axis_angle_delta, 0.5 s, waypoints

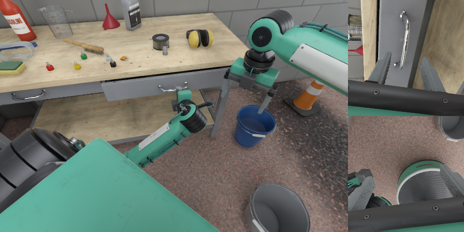R 549 108 180, 0 0 -100, 0 -100 0, 110. L 561 355 63, 63 70 -34, -24 -24 -94, 49. Camera 117 48 545, 53 39 -75, 60 -80 0

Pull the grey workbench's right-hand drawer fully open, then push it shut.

right position: 0.0 0.0 0.0; rotation: 0.68 -0.73 -0.07 0.1
left position: 4.0 5.4 -2.3; rotation: -0.70 0.71 0.11 0.1; gripper: 3.3
